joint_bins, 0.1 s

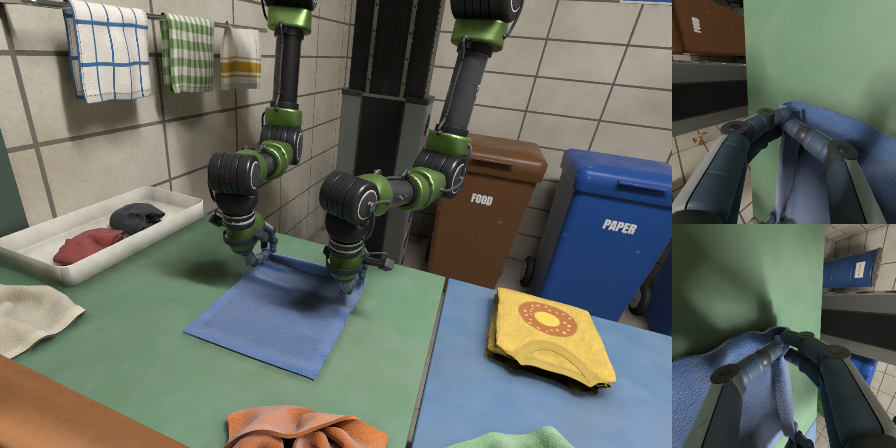R joints -15 3 98 1 -106 -165, 360 -120 845, -71 0 -71, -71 0 71, 0, tips 0 -9 146, 12 6 147, -12 6 148. L joints -18 3 97 2 -105 -161, 356 94 844, -71 0 -71, 71 0 -71, 0, tips 0 7 144, 12 0 145, -12 -7 148. Torso joints 656. Base. Camera 1011 264 1273, -86 -29 -43, -36 93 8

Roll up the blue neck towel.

128 130 124 128 130 128 0 128 128 128 128 128 128 128 128 128 129 130 124 128 130 127 0 128 128 128 128 128 128 128 128 128 128 128 128 128
